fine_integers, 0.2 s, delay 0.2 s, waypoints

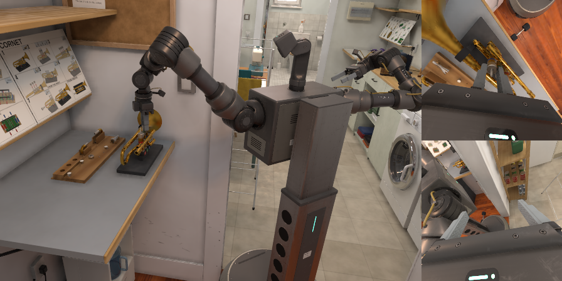R 197 -427 302, 32 81 -49, 87 -46 -18, 110. L 344 543 149, 0 0 -100, -100 5 0, 23. Base. Camera -888 944 699, 78 -46 -43, -49 -87 5
19698,-42734,30160,-19981,-10626,-10085,11000,34373,54346,14898,-21654,22722,-36,2251,0,0,0

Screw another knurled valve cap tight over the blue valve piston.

19626,-42812,30141,-19973,-10625,-10094,11000,34194,54217,15049,-21701,22739,-16,3251,1,-1,1
